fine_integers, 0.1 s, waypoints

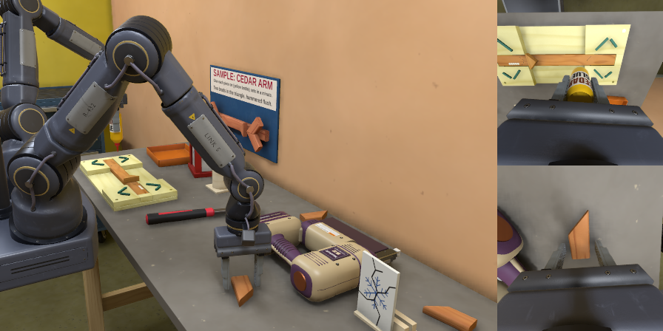R 383 -443 881, 0 0 -100, -95 32 0, 56. L 369 401 1042, 0 0 -100, 10 100 0, 40. Base. Camera -51 -1170 1411, 50 81 -31, 85 -52 1
38295,-44344,88079,-18312,25522,58,5605,36855,40105,104184,-1537,-31331,-16,4022,0,0,0

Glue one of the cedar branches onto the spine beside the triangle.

38309,-44344,88106,-18239,25569,15,3105,36838,40066,104222,-1329,-31387,62,3644,9,-51,-8
